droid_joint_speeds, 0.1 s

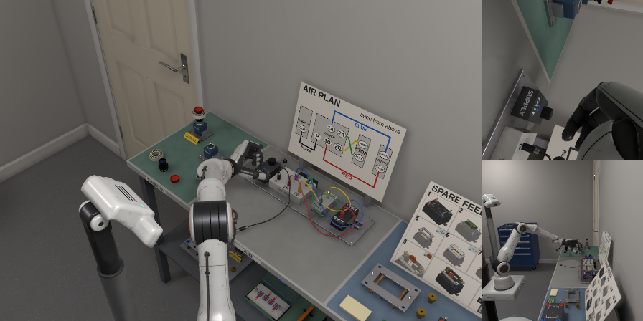R joints -46 30 93 -107 44 30, 717 396 116, 72 -52 -45, 58 82 -2, 13, tips 24 42 155, 24 92 157, 9 62 105, -14 57 93, -30 55 85. Torso joints 430. Base. Camera -298 -419 1307, 55 51 -66, 67 -74 -1

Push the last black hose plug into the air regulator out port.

[0.16, -0.36, 0.17, 1.32, -0.62, -0.60, 0.90, 0.000, 0.000, 0.000, 0.000, 0.000, 0.000, 0.000, 0.000, 0.000, 0.000, 0.000, 0.000, 0.000, 0.000, 0.000, 0.001, 0.000, 0.000, 0.00]
